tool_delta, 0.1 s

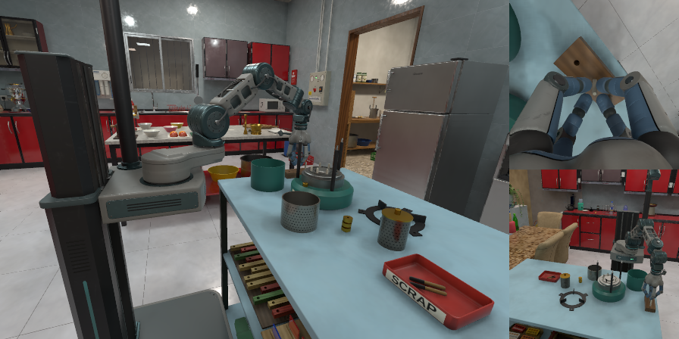R 219 302 1133, 0 100 0, 91 0 41, 17, tips 0 -18 157, 17 0 157, 0 18 157, -18 0 157. Base. Camera 374, 1 29 96, 100 -2 0

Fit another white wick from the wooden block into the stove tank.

R500500500500500500494t500505500i496500500m500496500r505500500 B500500500
